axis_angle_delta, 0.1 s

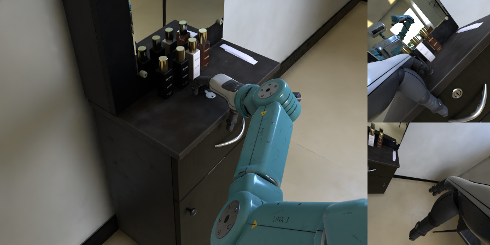R 582 -93 829, 0 0 -100, 100 0 0, 96, tips 15 -12 123, 21 106 124, 4 106 125. L 761 310 544, 34 24 -91, -75 -52 -41, 96, tips 15 10 124, 21 -103 125, 3 -103 125. Camera 47 436 1186, 72 -6 -69, -9 -100 -2

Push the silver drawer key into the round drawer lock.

right position: 0.0 0.0 0.0
left position: 0.1 -0.1 -0.2; rotation: -0.58 0.70 -0.42 0.4; index: 0.1 -0.2 0.0; middle: 0.1 0.0 0.1
